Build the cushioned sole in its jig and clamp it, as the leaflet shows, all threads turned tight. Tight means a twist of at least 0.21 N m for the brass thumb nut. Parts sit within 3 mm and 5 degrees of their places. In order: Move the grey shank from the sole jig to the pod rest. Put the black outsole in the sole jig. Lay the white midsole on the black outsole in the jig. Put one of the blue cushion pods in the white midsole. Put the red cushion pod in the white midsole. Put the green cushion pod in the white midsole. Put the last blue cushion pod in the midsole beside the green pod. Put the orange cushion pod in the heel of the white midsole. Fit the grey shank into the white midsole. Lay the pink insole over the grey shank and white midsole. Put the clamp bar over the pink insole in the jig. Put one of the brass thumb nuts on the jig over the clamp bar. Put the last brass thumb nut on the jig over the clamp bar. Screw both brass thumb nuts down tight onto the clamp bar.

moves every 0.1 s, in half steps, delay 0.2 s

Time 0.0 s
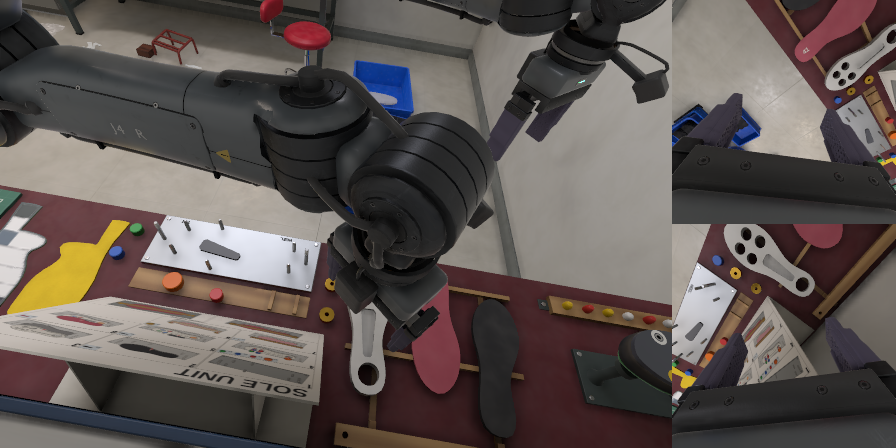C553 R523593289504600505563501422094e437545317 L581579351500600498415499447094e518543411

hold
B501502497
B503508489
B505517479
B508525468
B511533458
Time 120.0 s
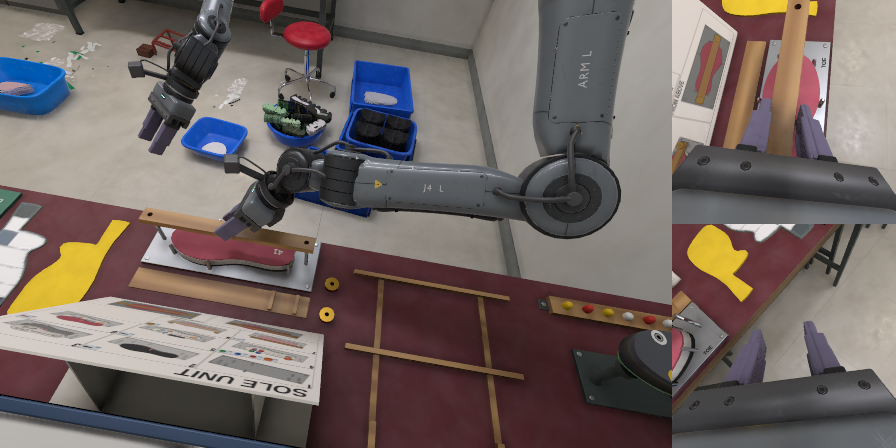C553 R412637396447572455436500577047e448575508 L464641345431572492514523596032e582572320

L500512500
hold
L500500500
hold
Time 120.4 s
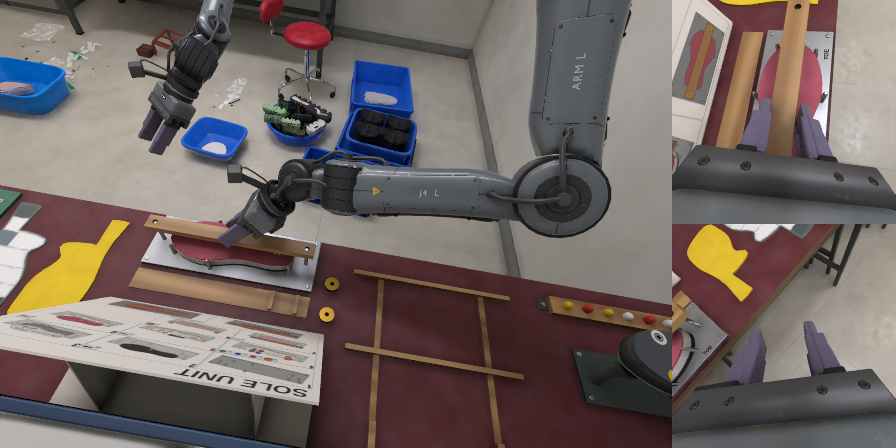C553 R412637396447572455436500577047e448575508 L464645345431572492514523596032e581573321

hold
L499508498
L499516498502500499500
L500518500
L500514500
L502510499
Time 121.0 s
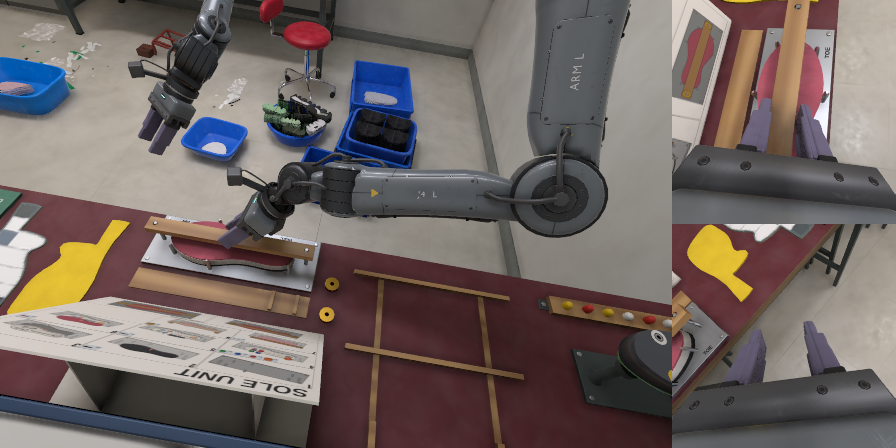C553 R412637396447572455436500577047e448575508 L463648345432573493514523596032e581574321

hold
hold
hold
L500500500500500500510
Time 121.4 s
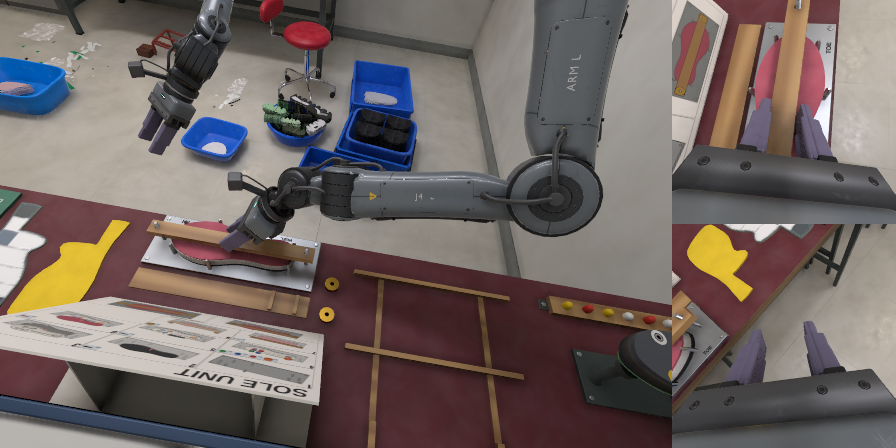C553 R412637396447572455436500577047e448575508 L464649345432573493514523596032e580574322

L500500500500500500508
hold
hold
hold
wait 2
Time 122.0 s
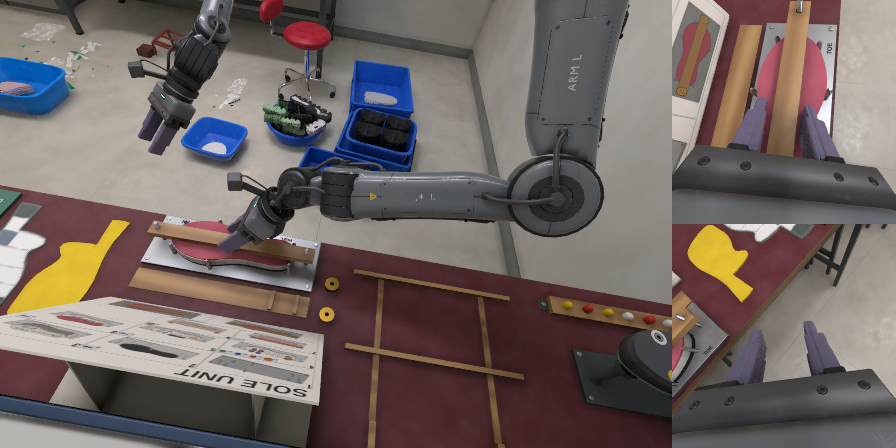C553 R412637396447572455436500577047e448575508 L464649345432573493514523596039e580574322

hold
L509470496502494499500
L521444488503488500500
L537458469504478499500
L551488461507470500509
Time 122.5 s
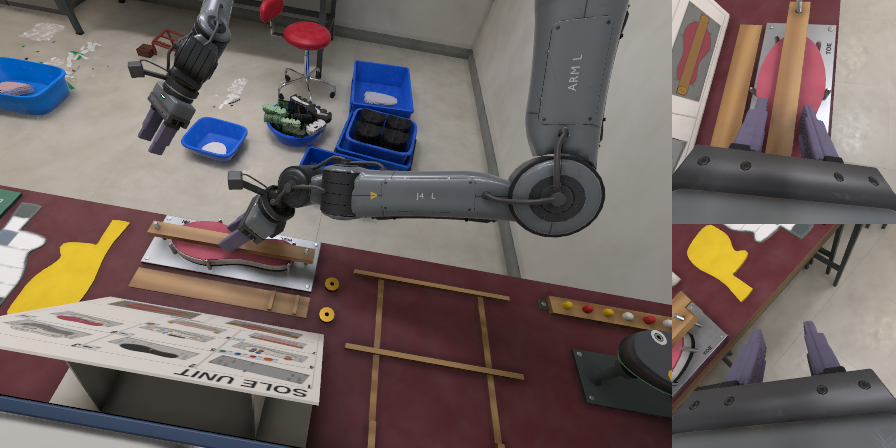C553 R412637397447572455436500577047e448575508 L465645344432573492511522597040e584572320

L557500459507466503500
L557504459507464503500
L557506456507464503500
L557506456506466505500
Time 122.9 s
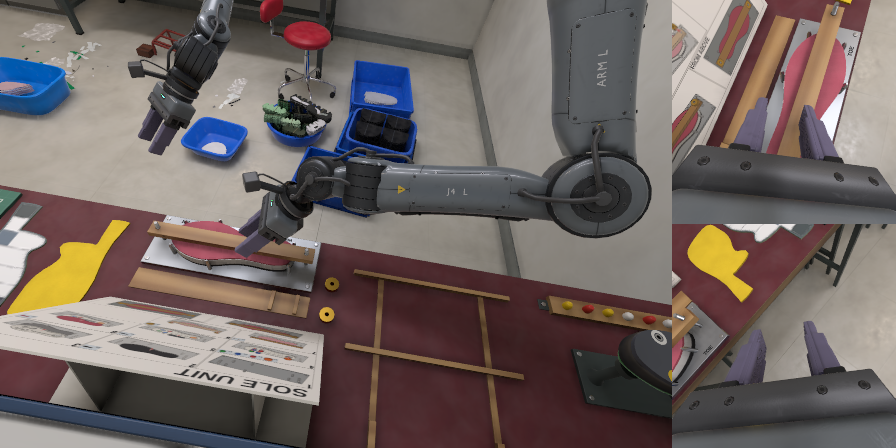C553 R412637396447572455436500577047e448575508 L476642336435573480489517598042e594569319

L558506458506466505500
L557506459505464504500
L557506459505464504500
L558506458506466505500
